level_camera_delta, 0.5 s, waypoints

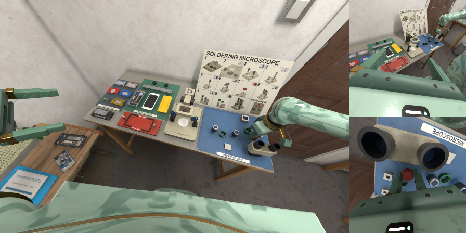R 378 513 237, 0 100 0, -97 0 -25, 30. L -305 233 184, 76 38 52, 53 10 -84, 110. Base. Camera 1330, 0 82 57, 100 0 0

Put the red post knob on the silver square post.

R438452541499426500470 L500500500 B500500500
